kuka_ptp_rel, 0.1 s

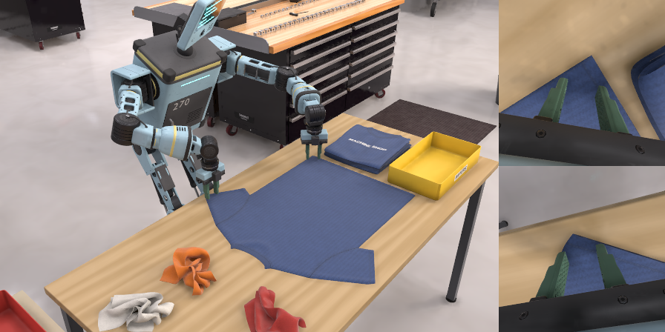R joints 115 47 -106 98 -92 74 -128, 512 -264 22, -1 0 -100, 0 100 0, 38. L joints 105 25 -88 58 83 -83 -12, 640 230 24, 0 1 -100, 71 70 1, 38. Torso joints 418. Base. Camera 1781 -1385 1138, -59 63 -51, 74 68 -2

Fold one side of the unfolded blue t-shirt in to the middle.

R: PTP_REL {A1 -0.34, A2 -0.20, A3 -0.03, A4 -0.68, A5 -0.09, A6 -0.27, A7 -0.43}
L: PTP_REL {A1 -0.35, A2 0.49, A3 -0.02, A4 0.52, A5 -0.16, A6 0.30, A7 0.06}
L: GRIP(38.8)
